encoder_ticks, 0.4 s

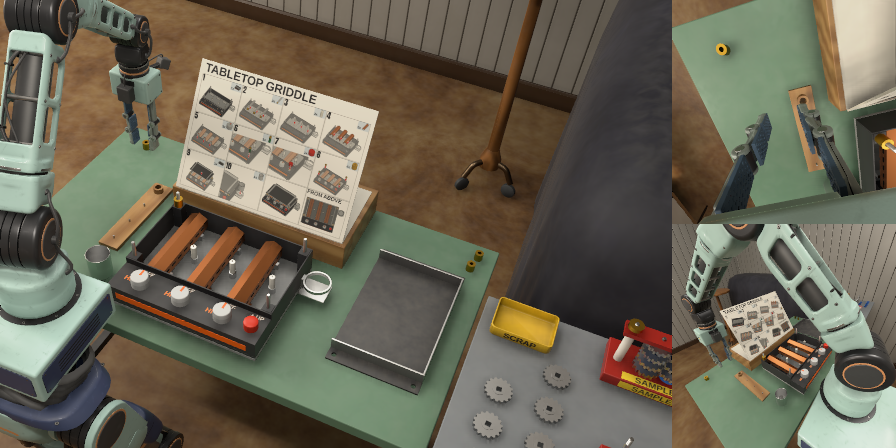R joints -14 34 -4 95 2 52 12, 542 100 149, -1 -1 -100, -4 -100 1, 40. Torso joints 404. Base. Camera -608 -727 1241, 69 20 -70, 35 -93 8
1888,2434,2005,3123,2073,2641,2184,40,404,0,0,2048

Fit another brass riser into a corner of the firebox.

1855,2650,2013,2830,2078,2711,2232,40,404,0,0,2048
